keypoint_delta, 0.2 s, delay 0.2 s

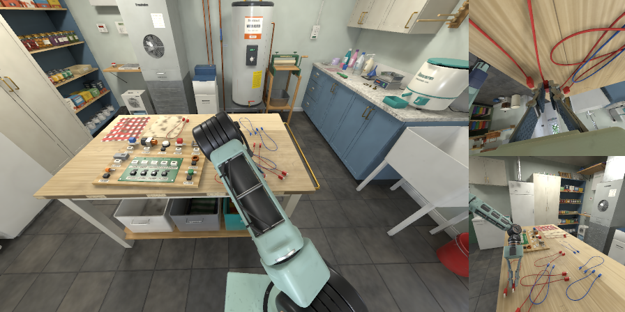R 137 629 545, 66 75 -10, 15 0 99, 11. Base. Camera 678, 0 68 74, 100 0 0

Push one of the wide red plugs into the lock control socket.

R500416500501500511498500490
